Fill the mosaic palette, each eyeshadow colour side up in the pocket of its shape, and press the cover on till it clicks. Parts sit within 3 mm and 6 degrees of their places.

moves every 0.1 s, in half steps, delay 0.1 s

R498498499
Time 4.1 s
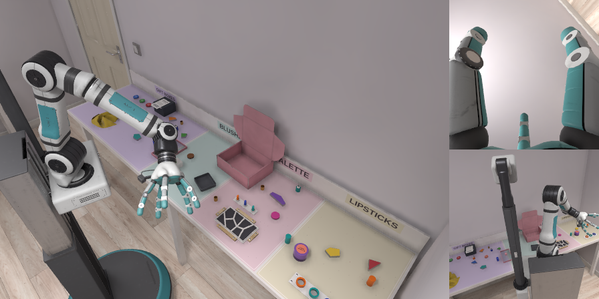C541 R450692401511550414594522525158t500410647i585472647m553573647r447573647l415472647e358605466

B501504503
B502514511
B504528521
B505541531
B506551538
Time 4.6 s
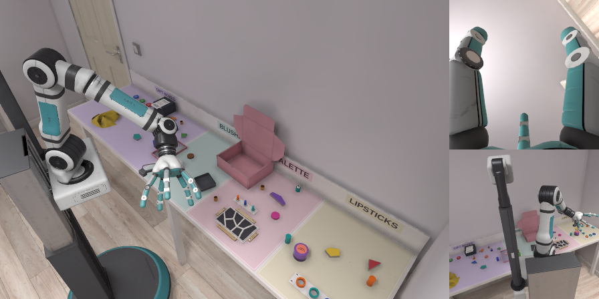C541 R450692413515550415593522530158t500410647i585472647m553573647r447573647l415472647e356605473

B507557543
B507559544
B506557543
B505552540
B505543533
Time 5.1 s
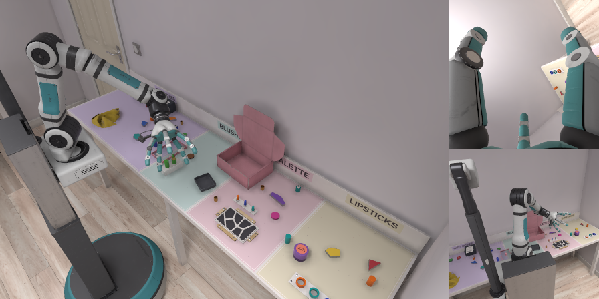C541 R442691468530550419586522545158t500410647i585472647m553573647r447573647l415472647e338605511

B504531524
B502518514
hold
hold
hold
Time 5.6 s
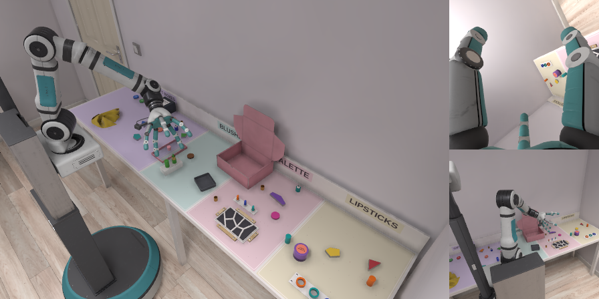C541 R438692481534550420584522550158t500410647i585472647m553573647r447573647l415472647e332605520

hold
R496498504
hold
hold
hold
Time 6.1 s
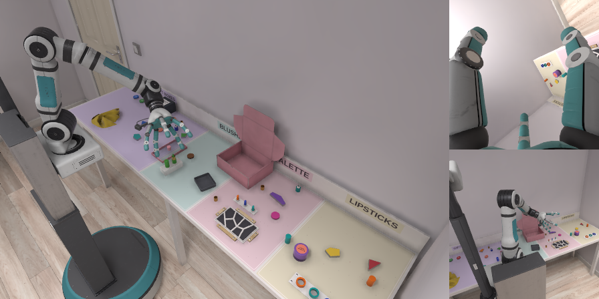C541 R438692482534550420584522550158t500410647i585472647m553573647r447573647l415472647e332605520

hold
Ri503499499l497499499
Ri512496494l488496494
Ri519494489l481494489
Ri516495490l485495491
Ri513496491l487496491
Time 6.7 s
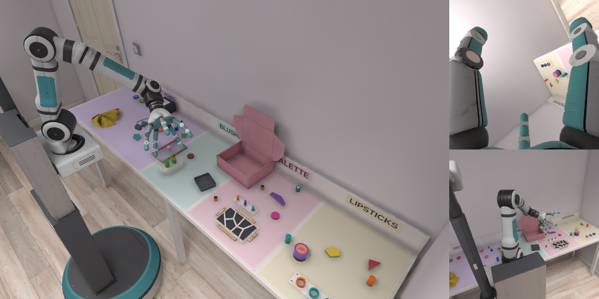C541 R438692482534550420584522550158t500410647i599468640m553573647r447573647l401468640e332605520

Ri510497492l489497491
Ri508497493
Rl495498495
Rt500501500m499499500r501499500
R497512503507504498500t500504500m497496500r503496500
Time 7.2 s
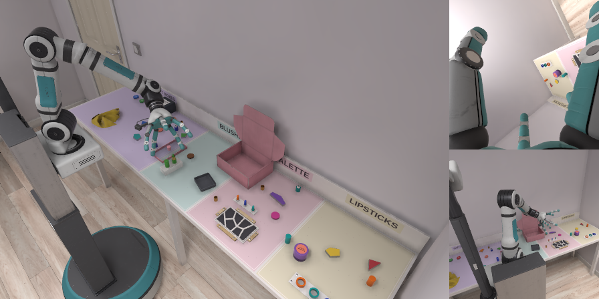C541 R438692482534550420584522550158t500410647i612463629m553572647r447572647l388463629e332605520

R497530506517510493500t500505500
R496550510528518490500t500505500m498496500r502496500
R495568517537524485500t500501500m499499500r501499500l500500501
R494578524546532482500t500505501i497501503m497496501r503496501l501501501
R495582530549538482500t500501500i501500500m499500500r501500500l500500501
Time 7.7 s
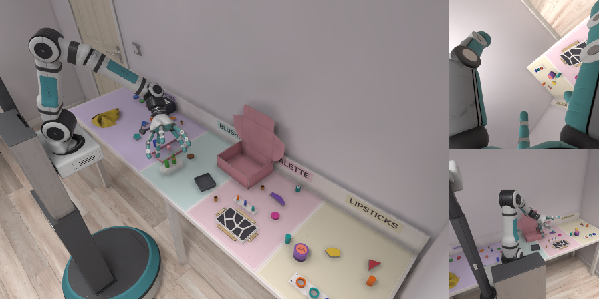C541 R437708486526568431594499535151t500417647i612463629m549567647r451567647l387463629e338607520

R500580533548540479500t500501500i500501500m499498500r501498500
R503574535547542478500t500498499i501500499m501501499r499501499
R506568535546544479500
R509564535543546479500
R515558535541548478500
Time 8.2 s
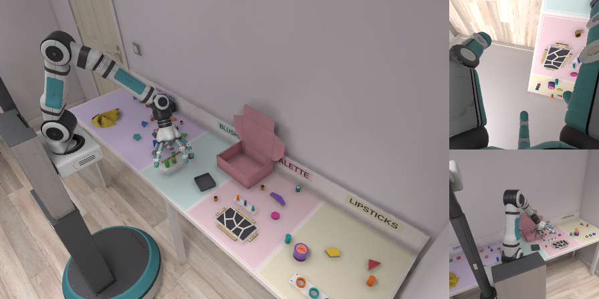C541 R438729497519588457596474487150t500417646i612464629m549567647r451567647l387463629e347610519

R517552532540550479500
R521548527538550478500
R524544524537550480500
R528540520534552480500
R531538517534554480500
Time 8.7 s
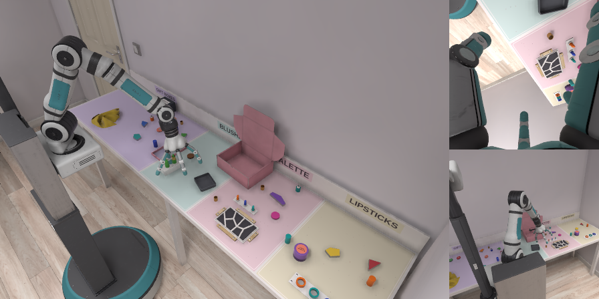C541 R445743505522596480569470434151t500416646i612464629m549567646r451567646l387463629e357614518

R533536511534554480500
R536534505531556480500
R537532498529556480500
R538532494529556480500
R539532487529556480500
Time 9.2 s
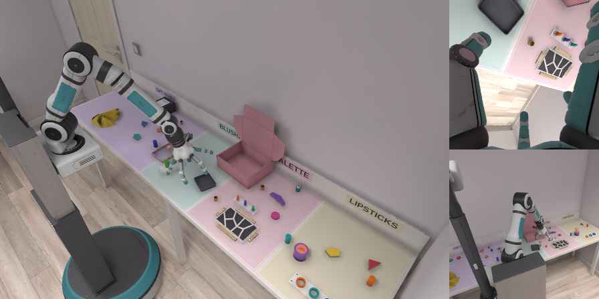C541 R456753507533594494518487402151t500416646i612464629m549567646r451567646l387463629e366619515

R540532479527556479500
R541532469526556477500
R542532460524556476500
R543536452523556475500
R542538447524556473500
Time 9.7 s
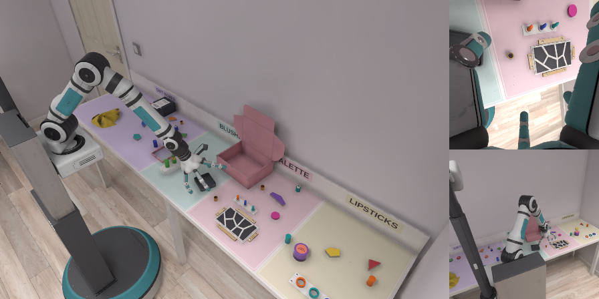C541 R469763498550587494464514408151t500416646i612464629m549567646r451567646l387463629e376628510

R538538443525556472500
R534536442527552470500
R527532446525546472500
R519528452523540475500
R514520464519530479500
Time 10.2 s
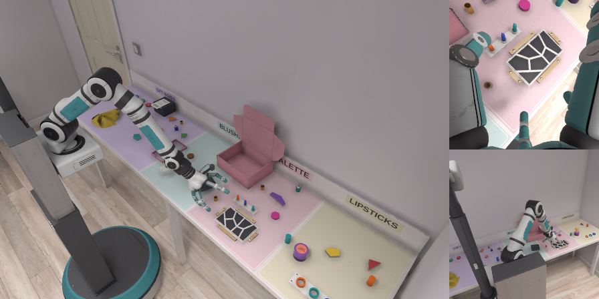C541 R478772484564576487435544438151t500416646i612464629m549567646r451567646l387463629e384637504

R507512477512518487500
R501504490507510493500
hold
R497498500
hold
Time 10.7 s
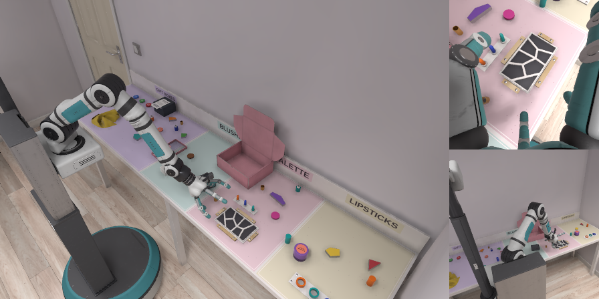C541 R481774479569571484432555451151t500416646i612464629m549567646r451567646l387463629e387642501

hold
hold
R497496500
R494494500
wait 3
R501498520499496499500t500504500m498497500r502497500
R504498544497490500500t500508500m496495500r504495500
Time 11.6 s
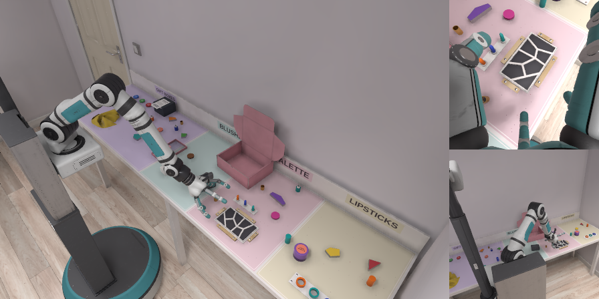C541 R480774479569571484433555450150t500417646i612464629m549567646r451567646l387463629e387642501

R508498569496484502500t500510500m494492500r506492500
R512496591494478500500t500510500m494492500r506492500
R511498607492472500500t500507500m494491500r506491500
R511498617486466501500t500505500m494491500r506491500
R507498621480458501500t500505500m493491500r507491500
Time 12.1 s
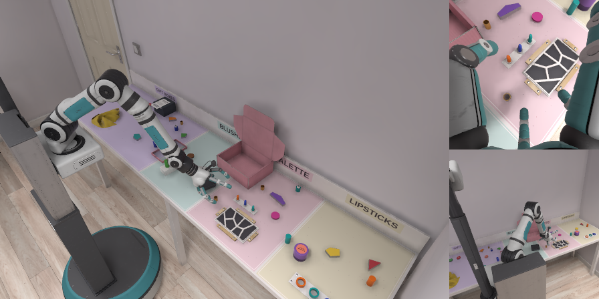C541 R484774503570571494444550434122t500430647i612464629m540555646r460555646l387463629e388642513

R499496620476454500500t500506500m493491500r507491500
R492496619472450499500t500507500m493491500r507491500
R488498618467446498500t500508500m493490500r507490500
R483498611466444496500t500508500m493490500r507490500
R476498605464444495500t500508500m493490500r507490500
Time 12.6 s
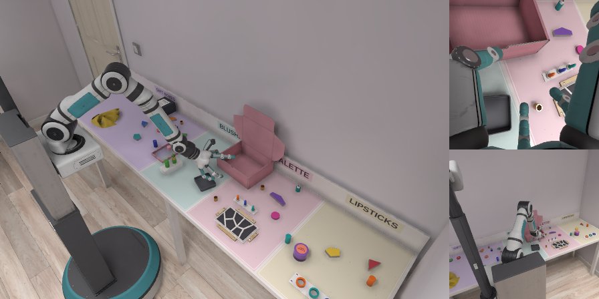C541 R483774537570571508483527405092t500440647i612464629m530542647r470542647l387463629e387641527

R470498599463442494500t500509500m494492500r506492500
R466498598464442492500t500510500m497496500r503496500
R461498597464444489500t500511500m498497500r502497500
R457498593464444489500t500511500
R451498590464444489500t500502499m498497499r502497499l501500501
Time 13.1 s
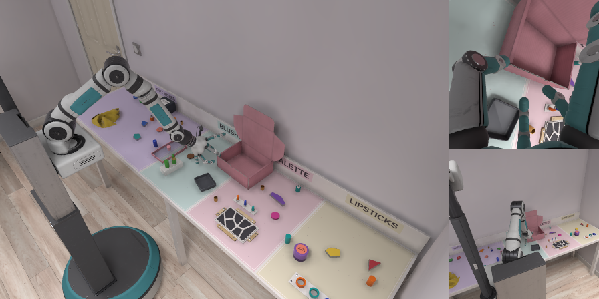C541 R474774565568570520537491407067t500456647i612464629m524533647r476533647l387463629e384640539

R448498588465444488500t500501500m499499500r501499500l499500500
R444498587467444486500t500502500
R441498584467442483500t500505500i499500501m499498500r501498500l501500501
R438500581467442483500t500500501i501500500m500501500r500501500l500500499
R435500579467444483500t500501500m500499500r500499500l500500499
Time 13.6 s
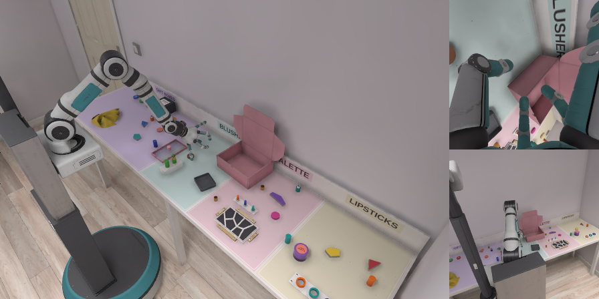C541 R459774590563571532574457448060t500461646i612464630m522531646r478531646l388463630e378638550

R433498577468444482500m501501500r499501500l499500498
R430500575469444480500t500501500l498499498
R430500572471444479500l498499498
R429500570471442479500
R427498569470442476500i502499498l496499496
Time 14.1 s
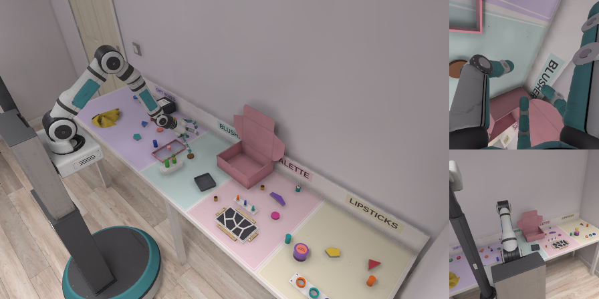C541 R439774612556571542576435508062t500461647i611464631m523531646r477531646l391464632e370637560

R426498568472444475500
R423500565475444474500
R423502562475442474500i500500499l497499497
R423502562475442474500
R423500562476444473500
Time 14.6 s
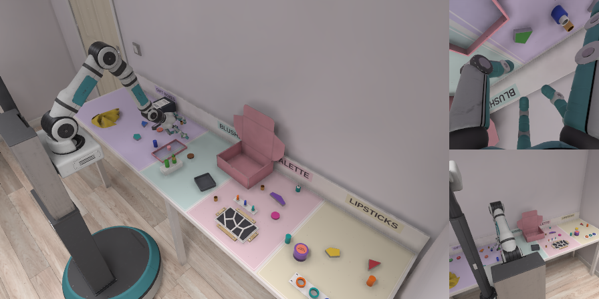C541 R420775629549571551544429555062t500461647i613463629m523531646r477531646l390464632e363637568

R421500561476444473500
R420502560473442476500i500500501
R421502558467444486500
R422502557460448494500i500500501
R422502557456450501500
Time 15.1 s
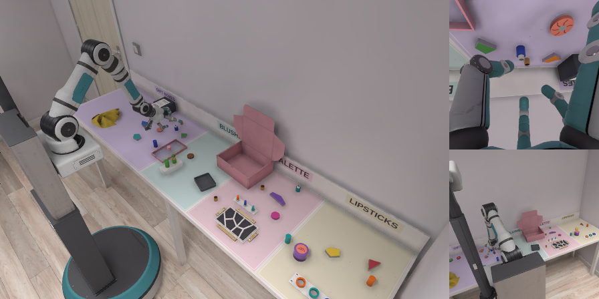C541 R396776649533578553486448584062t500461647i613463629m523531646r477531646l390464632e350636576

R421504558452452505500
R418506558451454510500i501500499
R410510562451456513500
R408516560451460515500i502499498
R414522557455466514500
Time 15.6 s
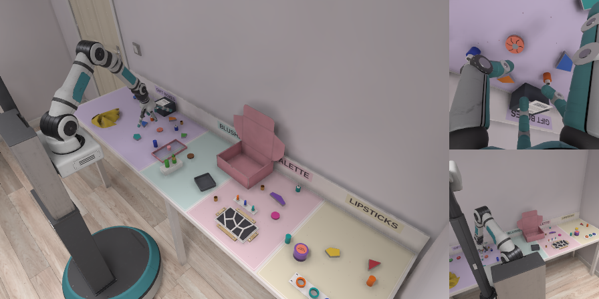C541 R374779663511596526452482586062t500461647i611464631m523531646r477531646l390464632e343641585

R423534549467474510500
R437544537481482507500
R460544521492490503500
R483538507499496501500
R497522500
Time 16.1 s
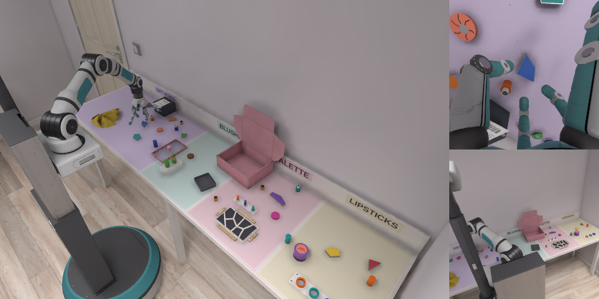C541 R355790675500600499434501575062t500461647i613463629m523531646r477532646l390464632e336664599

R500508497
hold
hold
hold
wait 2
R503496494
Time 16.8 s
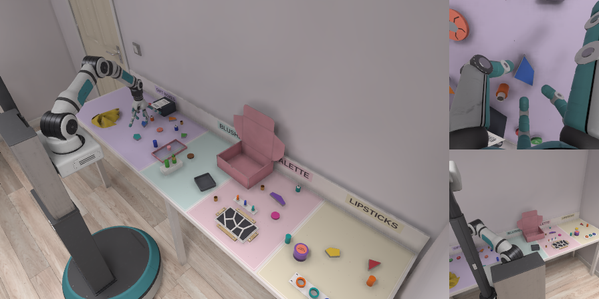C541 R355793676500600500434500575062t500461647i613463629m523531646r477532646l390464632e336664599

hold
hold
hold
R497510500500496500500
R494522500500492500500
R496534499
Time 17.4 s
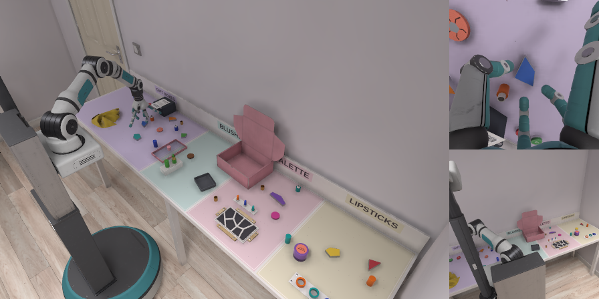C541 R355793675500600500433500574062t500461647i613463629m523531646r477532646l390464632e336665599

R499538499
R498534496
R500524497
R500512497
hold
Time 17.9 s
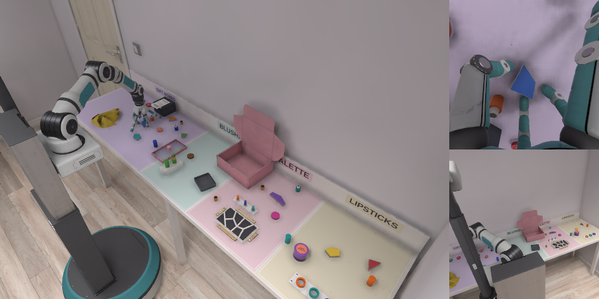C541 R354802676500600500431500573062t500461647i613463629m523531646r477531646l390464632e336672601

hold
R500502494m499501501
R500496494r500501501
R500494494
hold
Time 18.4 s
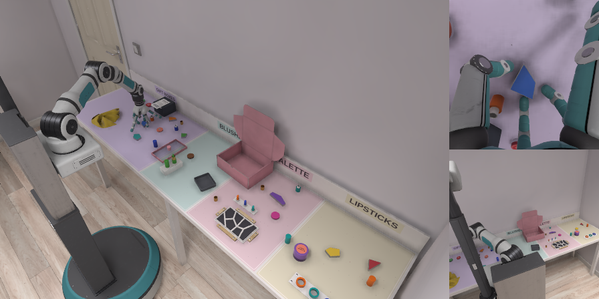C541 R354802676500600500431500573062t500461647i613463629m523532647r477532647l390464632e336671601

Rl496499496
hold
Rt500502500m499497500r501498500l497499497
Rt500505500m497495500r503495500
Rt500505500m497495500
Rt500505500m497495500r503495500
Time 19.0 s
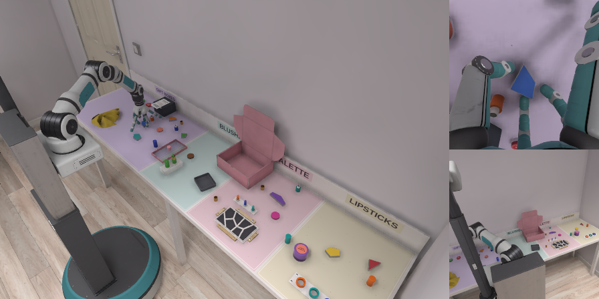C541 R354802675500600500431500573054t500465647i613463629m520528647r479529647l390464632e336671601

Rt500505500m497495500r503495500
Rt500505500m497495500r503495500
Rt500505500m496495500r504495500
Rt500505500m496495500r504495500
Rt500505500m496495500r504495500
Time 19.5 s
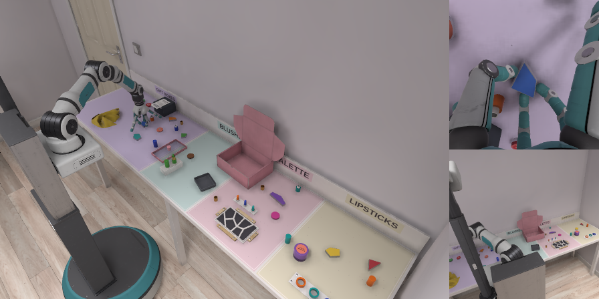C541 R354802675500600500431500573040t500472647i613463629m516522647r483522647l390464632e336671601

Rt500503498i499500501m498497498r502498498
Rt500506496i498501502m496495496r504495496l499500499
Rt500511495i494502505m494492495r506492495l503501502
R500494497t500511495i493503506m493492495l506502505
R500480497i494502505l506502505
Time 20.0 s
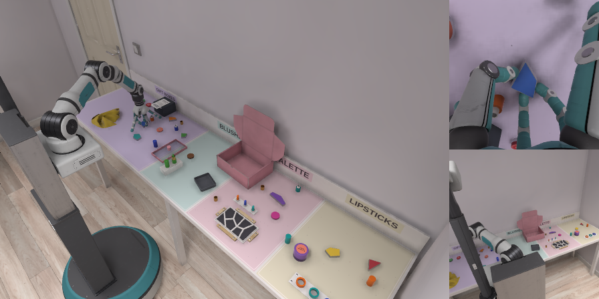C541 R354802675500600500431500573036t500474646i609464633m516521647r484520646l393465635e336671601

R498462496503500500500i494502505l504501503
R495438488511502497500i494502505r507494497
R492422479521504495500i494502504l502501501
R490426472534506493500t500509496i494502504r507494496
R488436468542508492500l503501502
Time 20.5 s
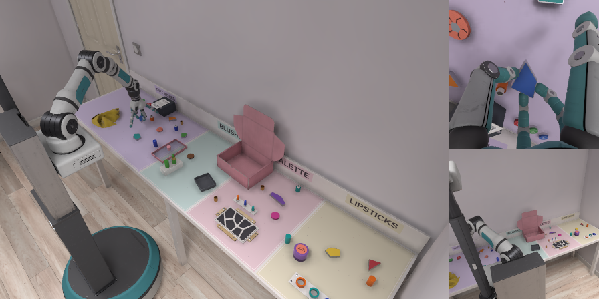C541 R353787673503599512433493574036t500474646i600468640m515521646r484521647l400468640e335656596

R487440464548510492500i495501503r507494496l505501503
R485440460552510493500
R483440456555508493500
R485442451555508493500
R483444450555508496500i499501501l502501501
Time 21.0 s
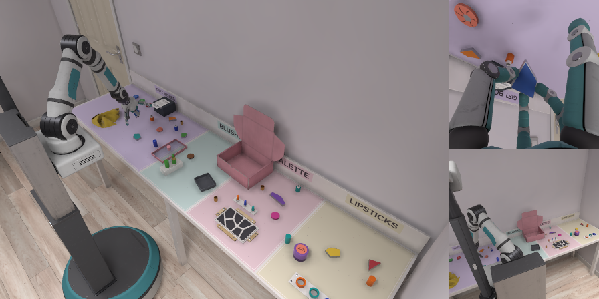C541 R349769663514579560438460567036t500474646i594469643m516521646r484521646l405469643e330629578

R483444450548506497500
R483446453537504498500
R487458464523502499500i501500499l502501501
R492472476
R497486489
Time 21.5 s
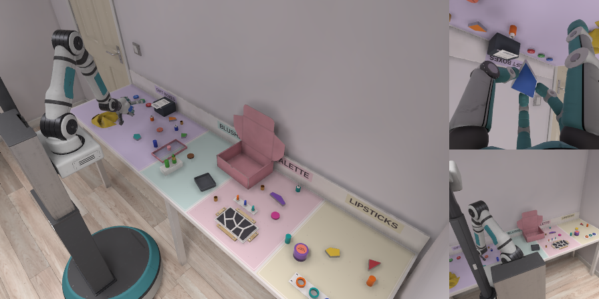C541 R345757653518558579439443555036t500474646i594470643m516521646r484521646l407470644e328624572

Ri498500501r508495496l502501501
hold
hold
hold
R501498496503500500500 B500497500
B500493500
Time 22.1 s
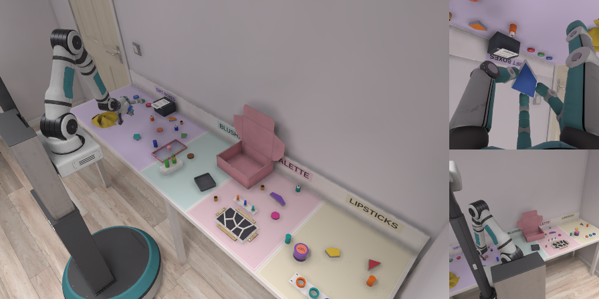C541 R345756653517558579439443555036t500474646i592470644m516521647r485521646l409471645e328623571

R501496496500500500500 B501488500
B502482500
B502477500
B502472500
B502468500
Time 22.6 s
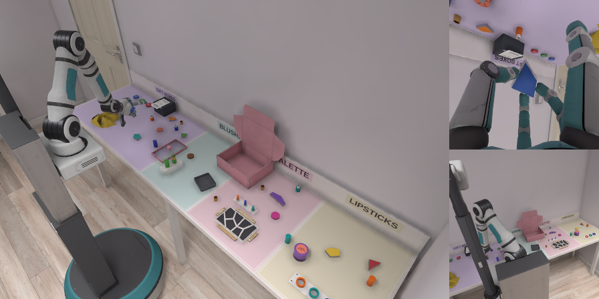C541 R351756647518558580439443555036t500474646i592470644m516521647r485521646l409471645e333623566

B503464500
Rm491492495r506495497l501500500 B503460500
B503455501
B503451501
B504447500
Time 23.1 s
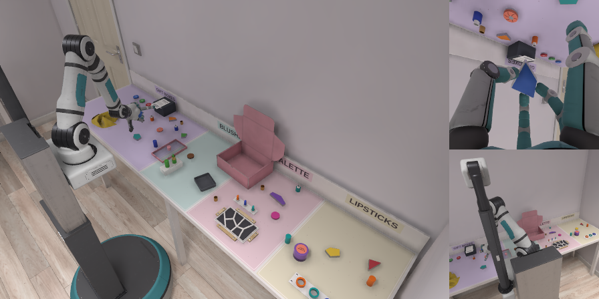C541 R366756633517558580439443555036t500474646i592470644m516521647r485521646l410471645e349623551

B504444500
B504441500
B505438500
B505436500
B505434500
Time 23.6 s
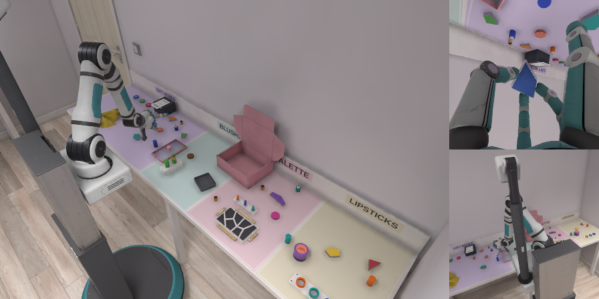C541 R393756609517558580439443555036t500474646i592470644m516521647r485521646l410471645e378623525

B505432500
B505430500
B505428501
B505427501
B505427500
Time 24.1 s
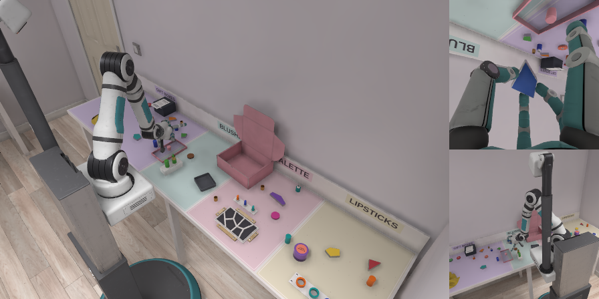C541 R421756583517558580439443555036t500474646i592470644m516521647r485521646l410471645e407623499

B505428500
B506428500
B506428500
B505429500
B505430500
